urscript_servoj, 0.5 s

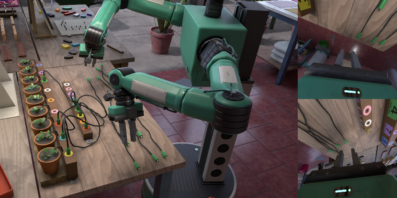R joints 102 13 -106 92 -95 101 -17, 600 -66 141, 17 -45 -88, 99 10 13, 26. L joints 117 79 -120 123 -102 107 -18, 419 497 141, -13 43 -90, -86 -50 -11, 23. Torso joints 592. Camera 465 1272 803, -11 -84 -54, -99 8 8
servoj([1.7769, 0.2235, -1.8479, 1.6059, -1.6516, 1.7556, -0.3000]) # right
rq_move(196) # right
servoj([2.0360, 1.3840, -2.0902, 2.1470, -1.7789, 1.8653, -0.3067]) # left
rq_move(201) # left
set_torso([0.592])

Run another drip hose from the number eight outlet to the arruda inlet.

servoj([1.7784, 0.1942, -2.0887, 1.6019, -1.7562, 1.7523, -0.5018]) # right
servoj([1.8888, 1.2339, -2.2145, 2.1864, -1.8833, 1.9490, -0.2473]) # left
